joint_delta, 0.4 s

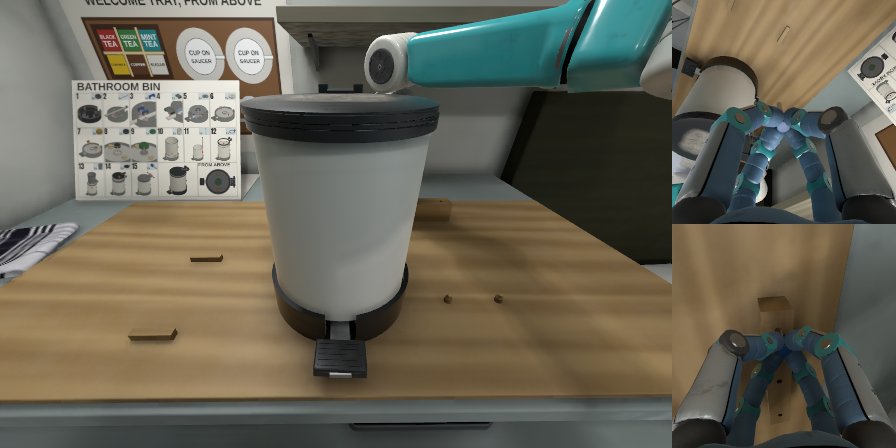R joints 75 15 -61 46 63 -78 88, 620 -83 80, 21 1 -98, 70 -70 14, 5, tips 0 -9 122, 9 0 123, 0 9 123, -9 0 122. L joints 111 77 -84 108 -64 83 134, 435 252 373, 17 -15 -97, 18 98 -12, 5, tips 0 9 122, 10 0 122, 0 -10 122, -9 0 122. Torso joints 517. Base. Head 0 32. Camera 166 0 273, 85 0 -52, 0 -100 0

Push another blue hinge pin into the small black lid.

R496518515529508495510495t500516490i474500482m500474481r524500483 L446501506484550398580495t499482488i472503478m498528479r529503478
